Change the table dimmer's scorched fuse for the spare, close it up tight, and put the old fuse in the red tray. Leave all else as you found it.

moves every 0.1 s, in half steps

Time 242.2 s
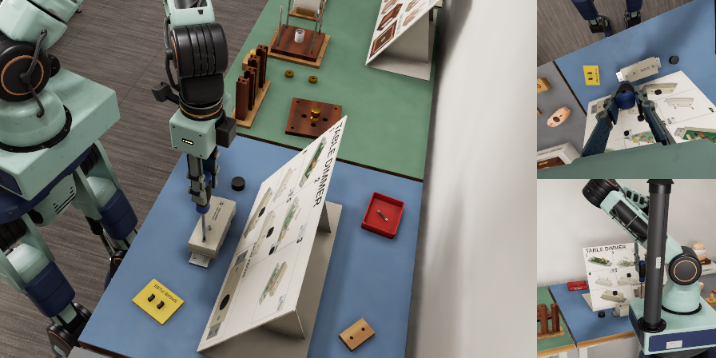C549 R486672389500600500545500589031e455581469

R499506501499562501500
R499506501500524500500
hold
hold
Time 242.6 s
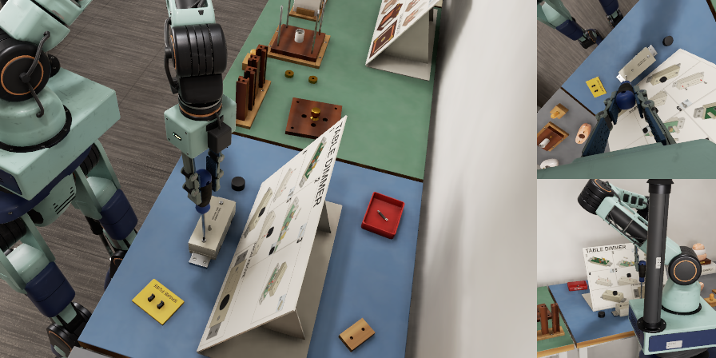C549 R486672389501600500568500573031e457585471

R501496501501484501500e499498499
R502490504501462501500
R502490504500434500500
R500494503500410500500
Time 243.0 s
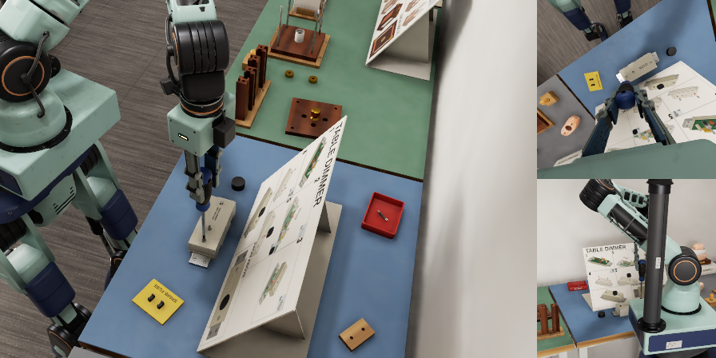C549 R486670389500600500545500589031e455582470

R500498503500400500500
R502500504500398500500
R500500503500396500500
R499498501500396500500
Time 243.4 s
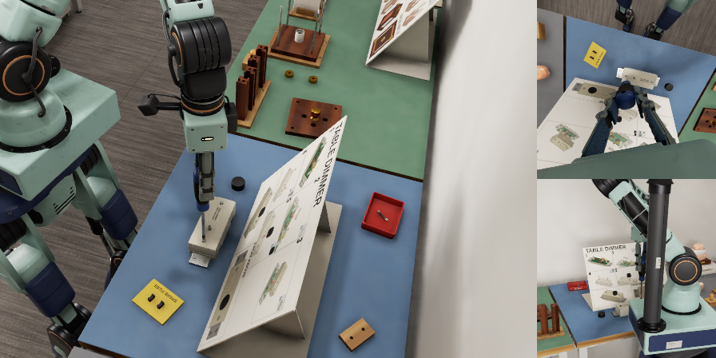C549 R486670390500600500469500595031e446570463

R497498503500398500500
R497498503501398501500
R497500503501396501500e465462452
R497500500500398500500
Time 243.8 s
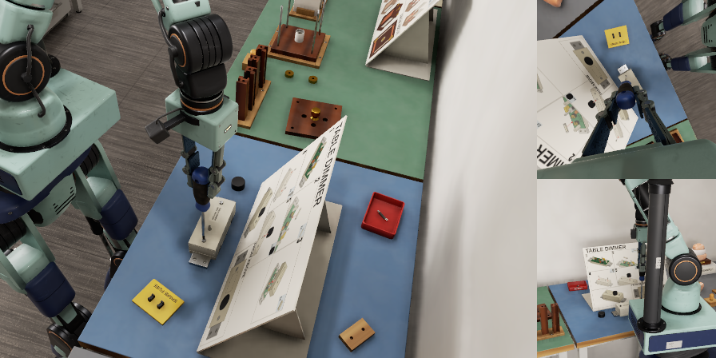C549 R486670390499600500411500545031e438560452

R496500502501400499500
R496498502500398500500
R497498500500396500500
R497500500501398501500e477482454
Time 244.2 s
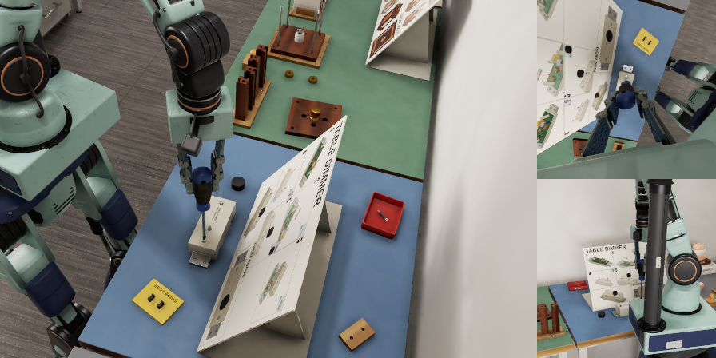C549 R485670391500600500405500469031e429553440

R497500497501398501500
R497500497500398500500
R497498497500398500500
R498498496501398501500
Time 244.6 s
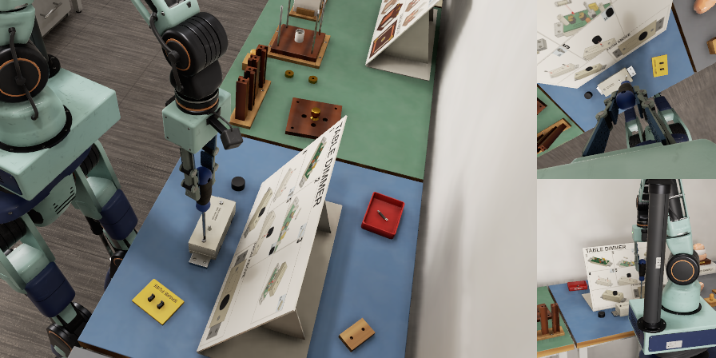C549 R484670390500600500454500411031e424551432

R500500497501398501500e496498483
R500500497500396500500
R500500497500398500500
R501500496500398500500
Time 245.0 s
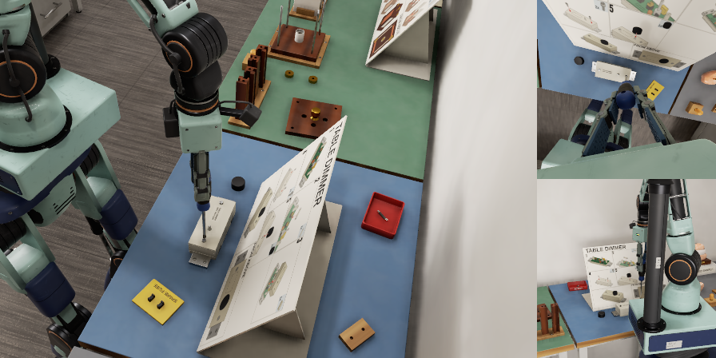C549 R484670389500600500531500405031e423550428

R503500497500398500500
R503500497500404500500
R501500499500442500500
R500500500500480500500
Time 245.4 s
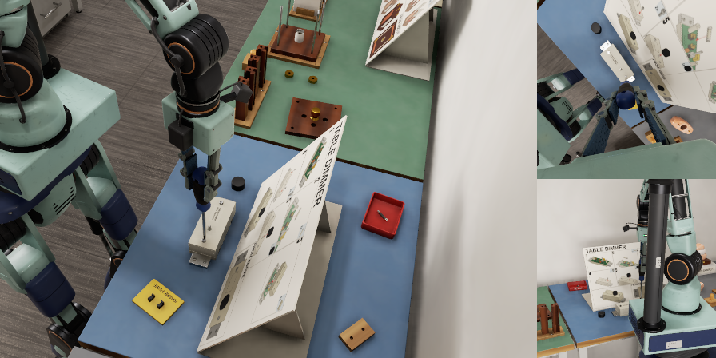C549 R485670388500600500581500442031e423550425

hold
hold
hold
R499504499
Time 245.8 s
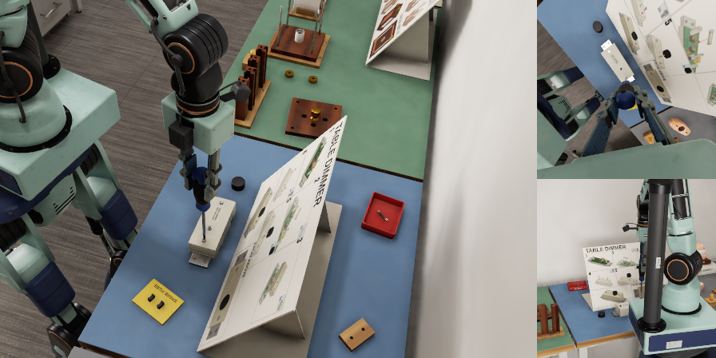C549 R484670389500600499582500443031e422550425

R499510499e512504508
R497514500500506500500
R499508501500544500500
R497506503500584500500
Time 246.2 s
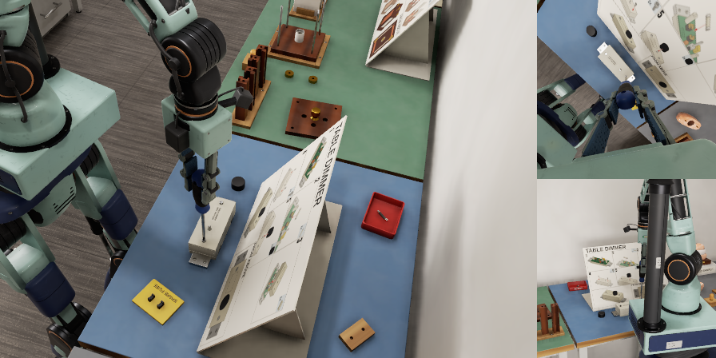C549 R484672389500600500567500426031e424550426

R499506504500604500500
R499506504500608500500e511504521
R499506504500610500500
R500506506500608500500
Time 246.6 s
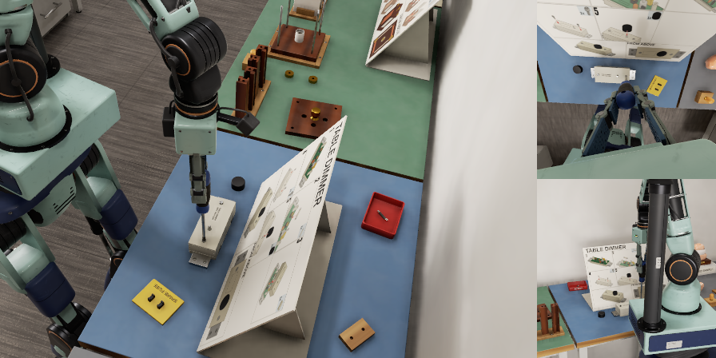C549 R484672389500600500504500400031e425551430

R502506504500608500500e517508529
R502506504500608500500
R502506504500608500500e523512540
R503506503500608500500
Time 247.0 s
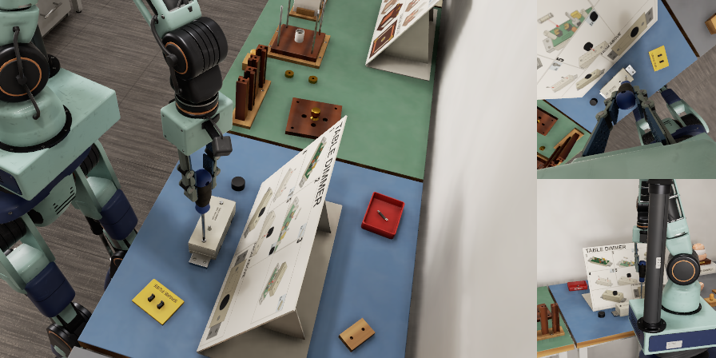C549 R484672390500600500423500436031e428552437

R503506503500610500500
R504506504499610501500e535526556
R504506501497608500500
R504506501499608501500
